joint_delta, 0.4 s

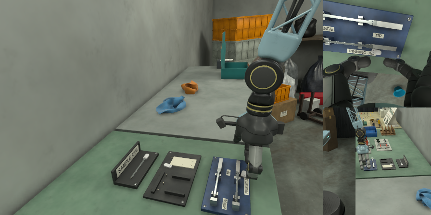R joints 20 32 7 131 -13 14 76, 544 -117 38, 7 -1 -100, 23 -97 2, 29, tips 0 -27 158, 30 125 157, 0 25 160, -30 125 157. Torso joints 476. Camera 494 440 440, 47 -81 -36, -88 -48 -8

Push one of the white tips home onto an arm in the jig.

R488513492492500497506501t500500500i500500500m500500500r500500500
